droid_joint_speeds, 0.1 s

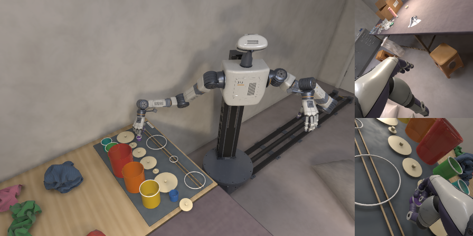R joints -30 30 77 86 63 -80 -44, 153 -715 50, 0 3 -100, 94 -33 -2, 6, tips 17 32 107, 18 62 108, 6 44 74, -10 40 66, -21 39 60. L joints 55 53 -23 135 64 -113 53, 441 250 342, 0 0 -100, -100 0 0, 96, tips 15 12 123, 21 -106 124, 4 -106 125, -13 -107 122, -28 -104 102. Torso joints 681. Base. Camera 1499 -494 1253, -78 2 -62, 4 100 -2

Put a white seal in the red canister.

[0.09, -0.70, 0.05, 0.83, -0.31, 0.31, 0.53, 0.94, 0.000, 0.000, 0.000, 0.000, 0.000, 0.000, 0.000, 0.000, 0.000, 0.000, 0.000, 0.000, 0.000, 0.000, 0.000, 0.01, -0.02, -0.02, 0.00, -0.01, -0.01, 0.01, 0.00, 0.000, 0.000, 0.000, 0.000, 0.000, 0.000, 0.000, 0.000, 0.000, 0.000, 0.000, 0.000, 0.000, 0.000, 0.000, 0.000, 0.000, 0.000, 0.00]
